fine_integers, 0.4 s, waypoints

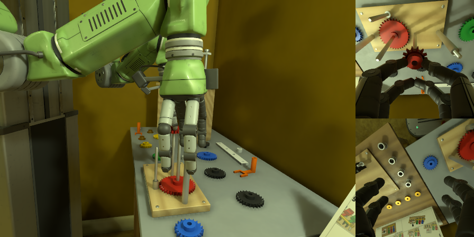R 345 -181 213, 9 -1 -100, 10 99 0, 100, tips 18 -58 146, 18 58 146, -18 58 146, -18 -58 146. L 296 106 196, 25 8 -97, -29 96 0, 20, tips 18 18 146, 18 -19 147, -18 -6 142, -18 6 142. Base. Camera 369 -517 335, -12 97 -20, 99 14 5
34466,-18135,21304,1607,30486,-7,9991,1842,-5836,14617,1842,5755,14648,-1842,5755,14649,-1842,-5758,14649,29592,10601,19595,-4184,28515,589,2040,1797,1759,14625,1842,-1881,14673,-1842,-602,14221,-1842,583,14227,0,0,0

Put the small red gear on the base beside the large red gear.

34460,-18133,21305,1607,30482,-5,10010,1842,-5802,14588,1842,5751,14699,-1842,5751,14699,-1842,-5749,14700,29598,10560,17465,-4149,28249,664,556,1897,458,14125,1742,19,13974,-1842,-2,14021,-1842,-17,14027,-1,-1,0
